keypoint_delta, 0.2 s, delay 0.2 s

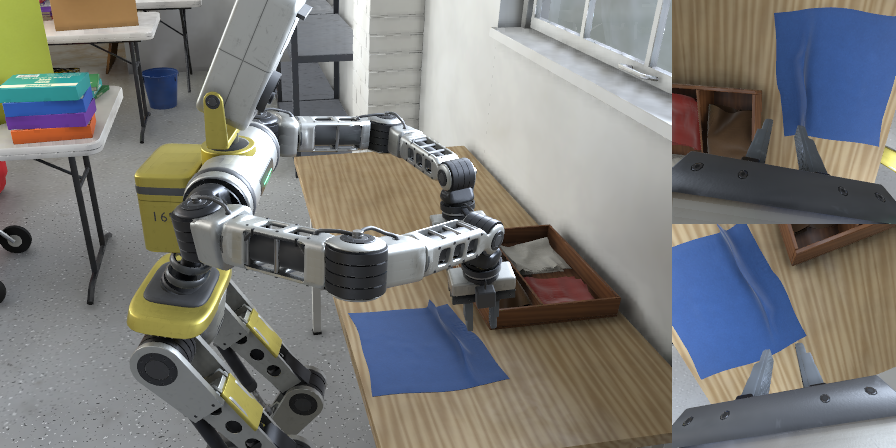R 267 737 1008, 12 98 15, 99 -13 2, 32. L 257 735 1188, 9 99 -14, -100 9 -1, 32. Base. Camera 866, 0 47 89, 100 0 0

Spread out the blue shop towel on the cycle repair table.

R476525496476500467476510477 L455527509484498519483506529
